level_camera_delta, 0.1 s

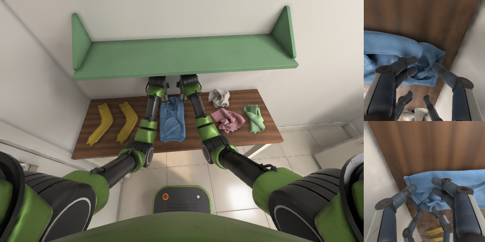R 0 671 586, -13 99 4, 5 5 -100, 29, tips 0 -24 145, 12 22 147, -12 22 147. L -104 678 583, 9 100 4, -12 -3 99, 29, tips 0 24 145, 12 -22 147, -12 -22 147. Base. Camera 1531, 0 85 52, 100 0 0

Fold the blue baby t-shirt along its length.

R491503516501501498501t500500500i500500500m500501500 L493497511502500499501t500500500i500500500m500500500
